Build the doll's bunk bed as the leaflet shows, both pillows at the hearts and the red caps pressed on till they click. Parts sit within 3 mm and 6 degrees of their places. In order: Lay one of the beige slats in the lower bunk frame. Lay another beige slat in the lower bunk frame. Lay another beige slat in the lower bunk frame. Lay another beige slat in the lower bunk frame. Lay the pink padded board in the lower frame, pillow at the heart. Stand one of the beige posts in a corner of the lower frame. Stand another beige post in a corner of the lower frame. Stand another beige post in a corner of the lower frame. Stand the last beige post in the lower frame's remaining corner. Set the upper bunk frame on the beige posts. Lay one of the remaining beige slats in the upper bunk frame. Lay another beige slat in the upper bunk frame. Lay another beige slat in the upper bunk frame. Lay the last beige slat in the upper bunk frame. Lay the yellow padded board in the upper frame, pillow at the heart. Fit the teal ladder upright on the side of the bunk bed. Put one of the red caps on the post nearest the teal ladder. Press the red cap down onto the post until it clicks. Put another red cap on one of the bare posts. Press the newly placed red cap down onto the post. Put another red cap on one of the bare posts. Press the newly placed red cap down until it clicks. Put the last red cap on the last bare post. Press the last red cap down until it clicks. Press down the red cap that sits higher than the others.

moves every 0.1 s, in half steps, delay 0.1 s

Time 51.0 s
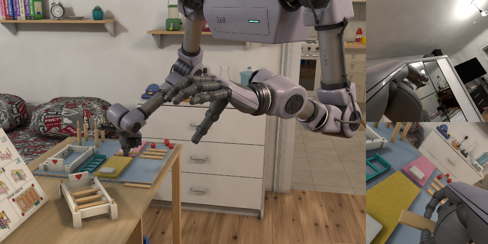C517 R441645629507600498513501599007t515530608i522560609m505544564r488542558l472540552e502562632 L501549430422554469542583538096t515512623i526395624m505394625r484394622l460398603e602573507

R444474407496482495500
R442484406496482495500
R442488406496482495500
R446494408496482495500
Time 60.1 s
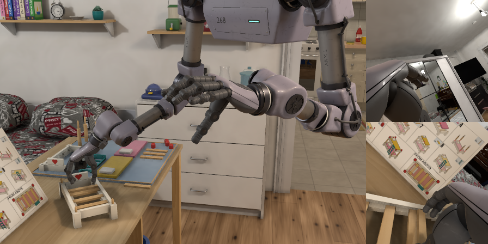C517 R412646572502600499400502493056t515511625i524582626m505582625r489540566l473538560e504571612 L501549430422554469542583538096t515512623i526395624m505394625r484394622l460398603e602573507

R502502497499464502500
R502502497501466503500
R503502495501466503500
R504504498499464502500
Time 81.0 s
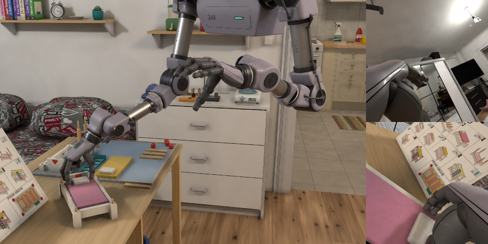C517 R406649583502600496411500454066t515507624i524587626m505587625r489540566l473538559e491573637 L503549491423554466541583539096t515512623i526395624m505394625r484394622l460398603e601573572

R500470500
R500482500
hold
hold
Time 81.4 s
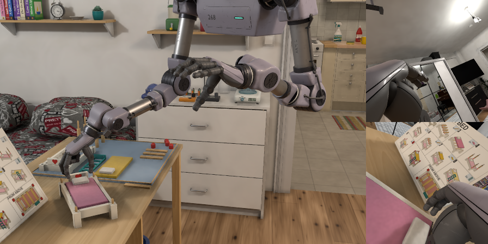C517 R406644583502600496411500454066t515507624i524587626m505587625r489540566l473538559e492573639 L503549491423554466541583539096t515512623i526395624m505394625r484394622l460398603e601573572

R497492527500506500500t500502500i500499500m500498500
R495484554500514500500t500506500i500496500m500495500
R494478580502520501500t500509500i499492500m500492500
R493474594502524501500t500511500i499490500m500490500
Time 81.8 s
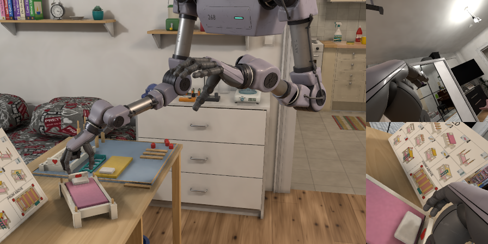C517 R406641592502600496408500461057t515511624i524583626m505583625r489540566l473538559e494574646 L503549491423554466541583539096t515512623i526395624m505394625r484394622l460398603e601573572

R490472602500528500500t500511500i499489500m500489500
R491472604500528500500t500499500i500499500m500499500
R492472603503528499500t501509499i500495499m500495499r500500499l500500499
R492472605503528499500t500499500i500497500m500499500r500501500l500500501
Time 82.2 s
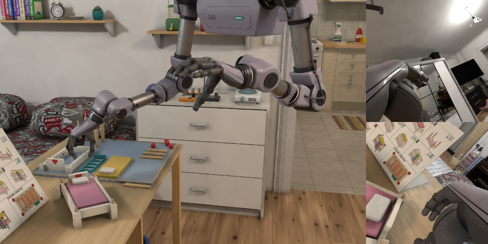C517 R404636611501600496403500477043t515518624i523576626m505575625r489540566l473538559e495574659 L503549491423554466541583539096t515512623i526395624m505394625r484394622l460398603e601573572

R490474606501528498500t500503500i499495500m500495500r500501500
R490476606500528500500t500503500i500498500m500498500r500500501l500500501
R489478603502528501500t501520496i499491498m500491498r500500498l500500498
R491480607503530499500t500501500i500499500m500499500r500499500l500500499
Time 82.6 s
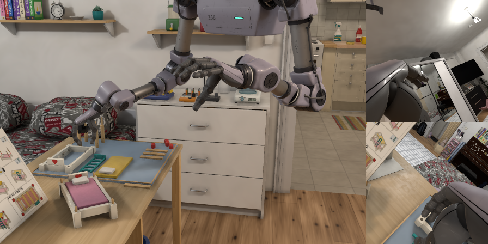C517 R401630635500600497400500500029t515526624i523570625m505570625r489540566l473538560e493568682 L503549491423554466541583539096t515512623i526395624m505394625r484394622l460398603e601573572

R492482605503530499500t500505499i500496499m500497499r500500499
R491486607503528499500t499491502i500504501m500503501r500500501l500500501
R490490606503528499500m500502501
R490490606501528498500
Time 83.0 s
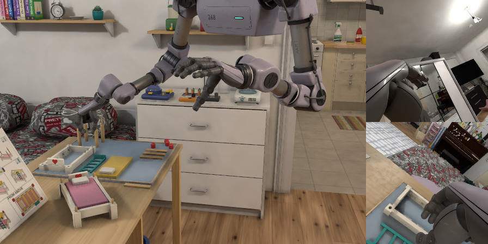C517 R399627657500600498402500521029t515526624i523570625m505569625r489540566l473538559e489557699 L503549491423554466541583539096t515512623i526395624m505394625r484394622l460398603e601573572

R490492609500530500500
R492496610502530501500
R492498605503528499500
R490498609503530499500
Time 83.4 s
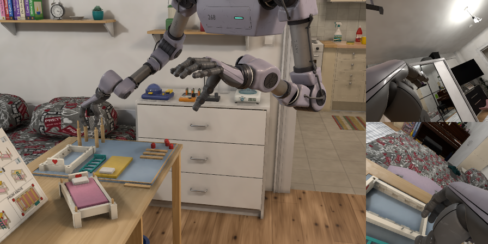C517 R397626677499600498408500539032t515524624i523571625m505570625r489540566l473538560e484547709 L503549491423554466541583539096t515512623i526395624m505394625r484394622l460398603e601573572

R490500609503530499500
R491500604501528498500
R493500601501526498500
R490500594502526501500
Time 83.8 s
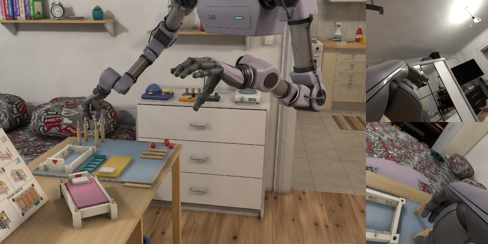C517 R395626698500600499418501557032t515524624i523571625m505570625r489540566l473538560e478535717 L503549491423554466541583539096t515512623i526395624m505394625r484394622l460398603e601573572

R493514568502518501500
R497526537502510501500
R501522513
hold
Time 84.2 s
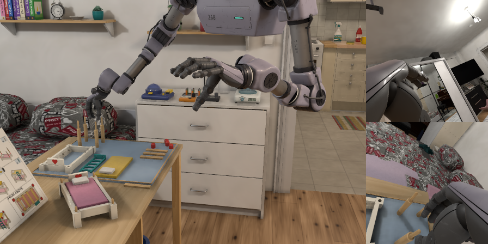C517 R394629711500600500425500566032t515524624i523571625m505570625r489540566l473538560e477535717 L503549491423554466541583539096t515512623i526395624m505394625r484394622l460398603e601573572

hold
hold
R501502498
hold
